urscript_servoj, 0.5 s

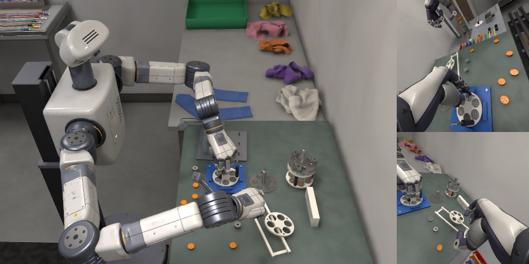R joints 84 75 -69 88 118 -66 -20, 558 -376 181, 0 30 -95, 82 54 18, 25, tips 16 19 106, 16 74 108, 7 43 74, -10 40 66, -21 39 60. L joints 78 14 -76 101 64 -67 26, 489 -127 82, 1 -5 -100, -50 86 -5, 3, tips 14 -37 125, 25 -54 126, 6 -56 125, -10 -41 61, -21 -40 56. Torso joints 623. Camera 495 -1081 1069, -6 76 -65, 100 4 -4
servoj([1.4681, 1.3151, -1.2009, 1.5378, 2.0543, -1.1485, -0.3522]) # right
rq_move(190) # right
set_thumb([0.016, 0.019, 0.106]) # right
set_index([0.016, 0.074, 0.108]) # right
set_middle([0.007, 0.043, 0.074]) # right
set_ring([-0.010, 0.040, 0.066]) # right
set_little([-0.021, 0.039, 0.060]) # right
servoj([1.3645, 0.2497, -1.3186, 1.7706, 1.1247, -1.1611, 0.4620]) # left
rq_move(248) # left
set_thumb([0.014, -0.037, 0.125]) # left
set_index([0.025, -0.054, 0.126]) # left
set_middle([0.006, -0.056, 0.125]) # left
set_ring([-0.010, -0.041, 0.061]) # left
set_little([-0.021, -0.040, 0.056]) # left
set_torso([0.623])

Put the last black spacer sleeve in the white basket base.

servoj([1.4672, 1.3156, -1.2012, 1.5383, 2.0545, -1.1479, -0.3527]) # right
rq_move(189) # right
set_index([0.017, 0.074, 0.107]) # right
servoj([1.3155, 0.2575, -1.3529, 1.7717, 1.0703, -1.1190, 0.4638]) # left
rq_move(255) # left
set_thumb([0.016, -0.044, 0.123]) # left
set_index([0.023, -0.049, 0.125]) # left
set_middle([0.006, -0.054, 0.124]) # left
